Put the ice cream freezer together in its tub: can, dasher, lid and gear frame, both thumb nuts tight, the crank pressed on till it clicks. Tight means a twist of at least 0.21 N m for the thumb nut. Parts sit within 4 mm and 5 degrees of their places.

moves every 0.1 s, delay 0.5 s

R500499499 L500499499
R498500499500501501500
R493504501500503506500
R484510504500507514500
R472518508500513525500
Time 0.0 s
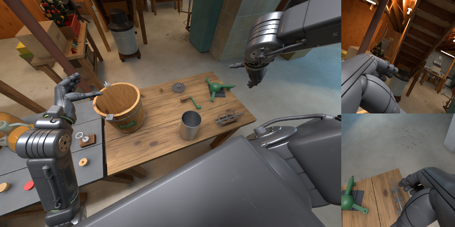C556 R568569345488573567588539474081t513490603i518589604m503590605r489590602l476588586e592492273 L430566326548524584579530447080t513510603i518411604m503411605r489410602l476412586e420621228

R459524511499520537500
R446528512495528548500e526542539 L500500499
R435529512489537557500e529555545
R426526511481546564500e530569547
R423520510472554569500e528581544
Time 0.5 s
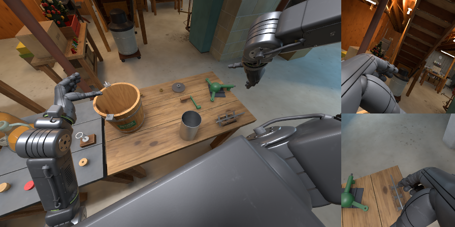C556 R565571347484572567584546470081t513490603i518589604m503590605r489590602l476588586e594494277 L430566326548524584579530447080t513510603i518411604m503411605r489410602l476412586e420621228

R424511510461560571500e525592538
R431501512451563571500e520600530
R443491516441562570500e515604520
R458485522435558568500e509604508
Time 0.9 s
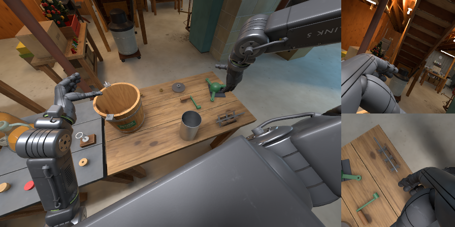C556 R547580351471564571537576446081t513490603i518589604m503590605r490590602l476588586e602509290 L430567326548524584579530447080t513510603i518411604m503411605r489410602l476412586e420621228

R475483528432552565500e503600498
R492484532433545561500e497592491
R506488532438538555500e494581484
R515493530446530547500e492568482
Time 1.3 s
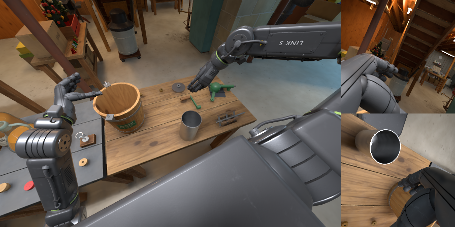C556 R524584354466569564442538428081t513490603i518589604m503590605r490590602l476588586e609537301 L430566326548524584579530446080t513510603i518411604m503411605r489410602l476412586e420621228

R518497525457523538500e492553482
R516500518470516527500e493537486
R510500510483509516500
hold
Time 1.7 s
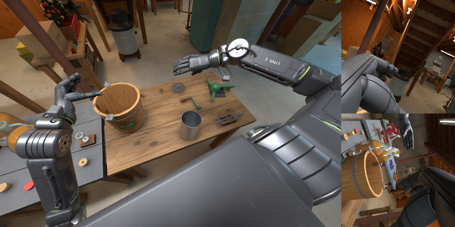C556 R515579362443574535418446480081t513490603i518589604m503590605r490590602l476588586e609566300 L430567326548524584579530446080t513510603i518411604m503411605r489410602l476412586e420621227

hold
hold
hold
hold
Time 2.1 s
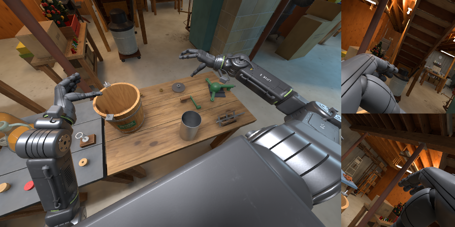C556 R519578370422559521447420529081t513490603i518589604m503590605r490590602l476588586e607580295 L430566326548524584579530446080t513510603i518411604m503411605r489410602l476412586e420621227

hold
R499498497
hold
hold
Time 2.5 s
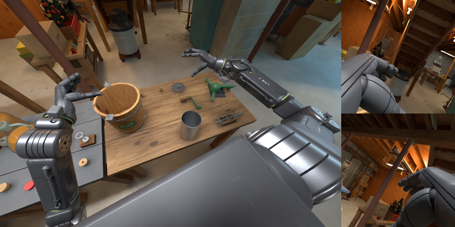C556 R520578371420557520451419534081t513490603i518589604m503590605r490590602l476588586e607581295 L430567326548524584579530446080t513510603i518411604m503411605r489410602l476412586e420621227

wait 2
B499496499
B497485495
B494471490
B490459485
B488451482
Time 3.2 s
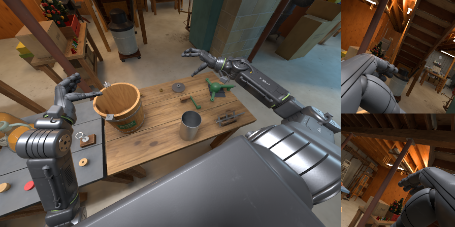C556 R520578370420557520451419534081t513490603i518589604m503590605r490590602l476588586e607580294 L430567326548524584579530446080t513510603i518411604m503411605r489410602l476412586e420621228

R505500499 B487446480
B488447480
B489452483
R497499498500500500500 B491461486
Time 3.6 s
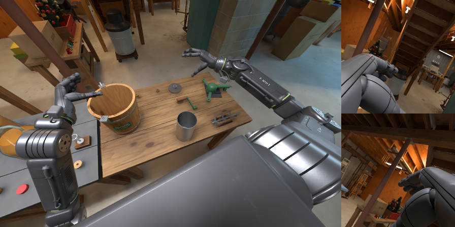C556 R521577370420557520451420534081t513490603i518589604m503590605r490590602l476588586e609581294 L431567326548524584579529446080t513510603i518411604m503411605r489410602l476412586e422621228

B494474490
B497488495
hold
hold
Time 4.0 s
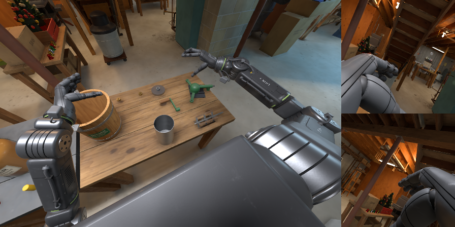C556 R519578370420556520452419534081t513490603i518589604m503590605r490590602l476588586e606580294 L430566326548524584579530446080t513510603i518411604m503411605r489410602l476412586e419621227

hold
hold
hold
hold
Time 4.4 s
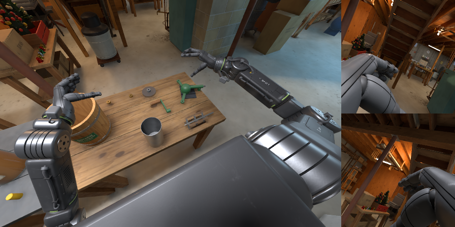C556 R519578370420556520452419534081t513490603i518589604m503590605r490590602l476588586e606580294 L429567326548524584579530447080t513510603i518411604m503411605r489410602l476412586e418621227

hold
hold
L501502501500503502500t500495501i500505501m500505500r500505500l500503502
L505504503500506505500t500490501i500510501m500511500r500511500l500508504
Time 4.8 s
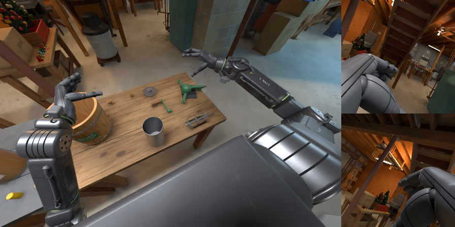C556 R520578370420556520452419534081t513490603i518589604m503590605r490590602l476588586e607581294 L430566326548524584579530446080t513510603i518411604m503411605r489410602l476412586e420621227

L508508507500510509500t500489501i500513501m500512500r500512500l500509504
L510512510500513512500t500488500i500511500m500512500r500512500l501509504
L511515512500516515500t500489500i500511500m500512500r500512500l501508502
L512516513500517516500t500489500i500511500m500512500r500512500l500509501
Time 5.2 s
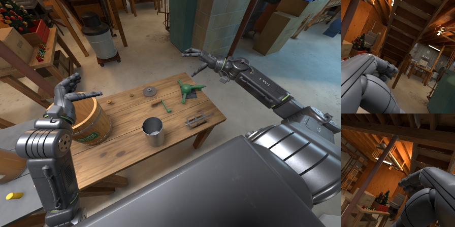C556 R520578370420556520452419534081t513490603i518589604m503590605r490590602l476588586e607581294 L430567326548524584579530446080t513509604i518413605m503412605r489411602l476413586e420621227

L513517513499518516500t500496500i500501500m500501500r500506500l500507500
L513517513499518517500t501482498i500507499m500504499r500505500l500506500
L514517513499519517500t500497500i500504500m500504500
L513517514499519517500t500499500i500502500m500501500l500503500
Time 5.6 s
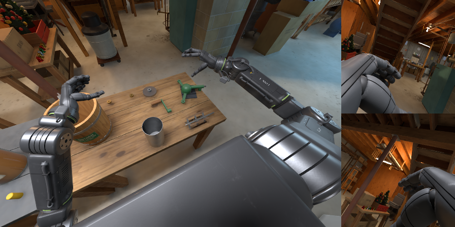C556 R520578370420556520452419534081t513490603i518589604m503590605r490590602l476588586e607581294 L433570329555531577567539437054t513494605i518428606m503428605r490427602l477424591e412618226

L513517514499519517500t501487497i500509498m500506499
L513517514500518517500t500501500i500501500m500502500
L513517514500518517500i500499500
L514517514500518517500
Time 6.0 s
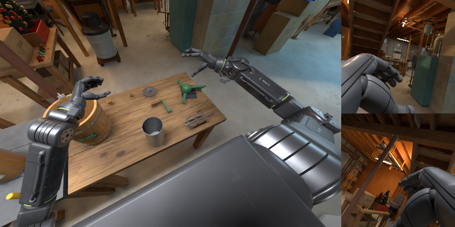C556 R520578370420556520452419534081t513490603i518589604m503590605r490590602l476588586e607581294 L438576334563542565545549425033t513481604i518436605m503434605r490436602l477433592e400609227

L514517513499518517500
L515517511499518517500
L517516508499518517500
L519516505499519517500
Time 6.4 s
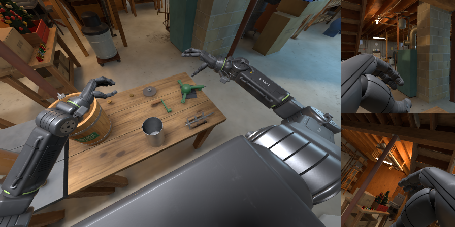C556 R520578370420556520452419534081t513490603i518589604m503590605r490590602l476588586e607581294 L443582338566555552519554418030t513481604i518439605m503437605r490436602l477435591e391598232

L521516501500519517500
L523516497500519517500
L526516492500519517500e506492521
L528516488499518517500
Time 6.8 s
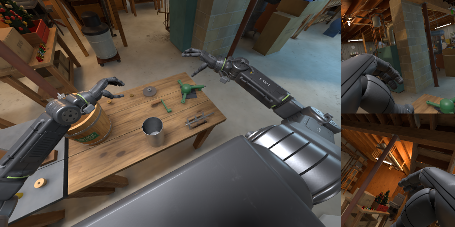C556 R520578370420556520452419534081t513490603i518589604m503590605r490590602l476588586e607581294 L448589342564567538493555417034t513484604i518437605m503437605r490436602l477435591e386588240

L529516486499518517500
L529517484499518517500
L530516484499519517500
L530517483499519517500
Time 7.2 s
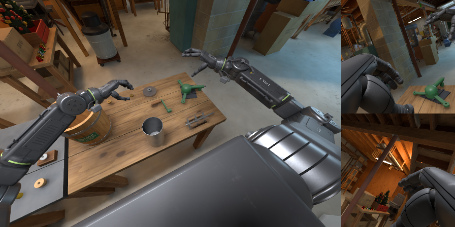C556 R520578370420556520452419534081t513490603i518589604m503590605r490590602l476588586e607581294 L455595342556578526466550421034t513484604i518437605m503437605r490436602l477435591e388585247

L530517483500518517500
L530517482500518516500
L530517482499518516500
L530517482499519517500
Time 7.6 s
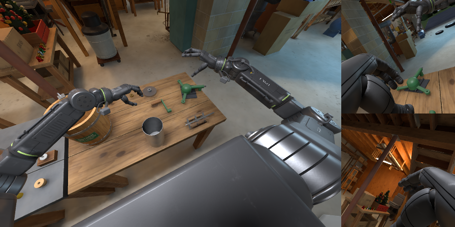C556 R520578370420556520452419534081t513490603i518589604m503590605r490590602l476588586e607581294 L464601337545588514442541430034t513484604i518437605m503437605r490436602l477435591e390583254

L531517483499519517500
L531517483499518517500
L530517483500517516500
L527516484500516515500
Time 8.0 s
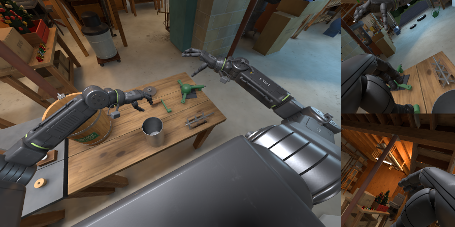C556 R520578370420556520452419534081t513490603i518589604m503590605r490590602l476588586e607581294 L474607332530595507423528443034t513484604i518437605m503437605r490436602l477435591e394581260

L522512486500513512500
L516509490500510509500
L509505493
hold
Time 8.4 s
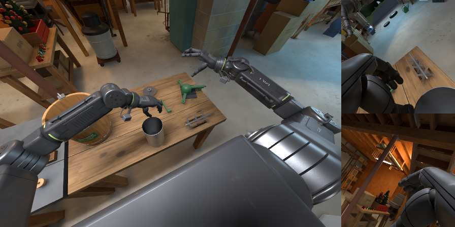C556 R520578370420556520452419534081t513490603i518589604m503590605r490590602l476588586e607581294 L483613326512599501409512460034t513484604i518437605m503437605r490436602l477435591e401579269

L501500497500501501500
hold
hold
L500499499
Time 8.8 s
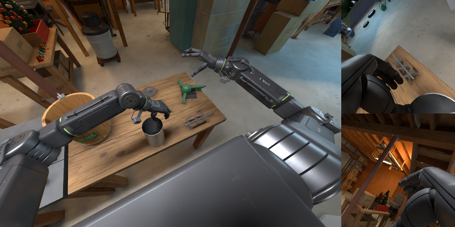C556 R520578370420556520452419534081t513490603i518589604m503590605r490590602l476588586e607581294 L489616323501600500404501472034t513484604i518437605m503437605r490436602l477435591e406578274

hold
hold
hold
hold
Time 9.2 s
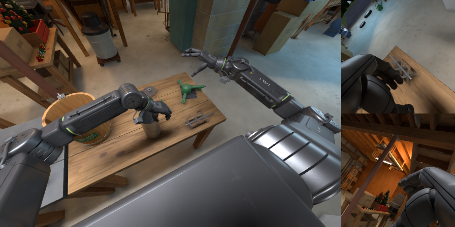C556 R520578370420556520452419534081t513490603i518589604m503590605r490590602l476588586e607581294 L489617323500600500404500473034t513484604i518437605m503437605r490436602l477435591e407578274

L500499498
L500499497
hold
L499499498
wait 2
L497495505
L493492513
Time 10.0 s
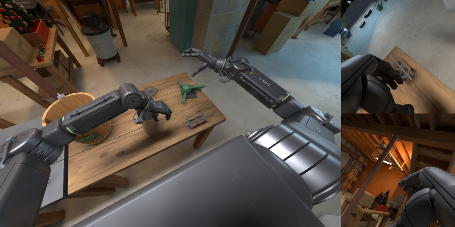C556 R520578370420556520452419534081t513490603i518589604m503590605r490590602l476588586e607581294 L489616322500600500404500473034t513484604i518437605m503437605r490436602l477435591e407578274

L488489525e505489508
L483489536e508487511
L480495541
L480503542500500500500
L484508533
